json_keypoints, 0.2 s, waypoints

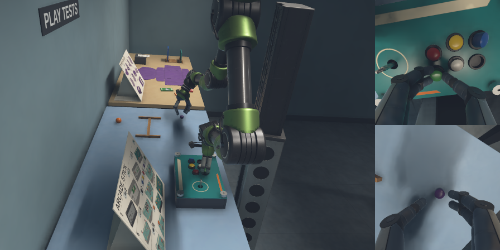R 322 -550 46, 0 0 -100, -71 -71 0, 42, tips 0 -30 146, 12 29 146, -12 29 147. L 105 72 83, 0 0 -100, -1 -100 0, 14, tips 0 16 145, 12 -15 146, -12 -15 146. Base. Camera 81 1106 820, 10 -88 -46, -98 -16 8
{"right": {"points": [322.1, -550.1, 166.4, 343.7, -528.1, 46.4, 300.0, -571.6, 46.4], "thumb": [0.0, -30.0, 145.5], "index": [11.5, 28.7, 146.3], "middle": [-11.5, 28.9, 146.6]}, "left": {"points": [105.1, 71.5, 202.5, 105.2, 54.5, 82.5, 105.5, 88.8, 82.5], "thumb": [0.0, 16.2, 145.2], "index": [11.5, -15.0, 146.4], "middle": [-11.5, -15.2, 146.4]}, "base": [0.0, 0.0, 0.000]}

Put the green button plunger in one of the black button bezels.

{"right": {"points": [321.8, -550.0, 166.6, 343.5, -527.8, 46.6, 299.7, -571.5, 46.6], "thumb": [0.0, -29.9, 145.4], "index": [11.5, 28.3, 146.2], "middle": [-11.5, 28.4, 146.5]}, "left": {"points": [105.0, 71.9, 200.3, 105.3, 61.8, 80.3, 105.4, 82.1, 80.3], "thumb": [0.0, 3.4, 139.9], "index": [11.5, -3.7, 141.8], "middle": [-11.5, -4.1, 142.5]}}
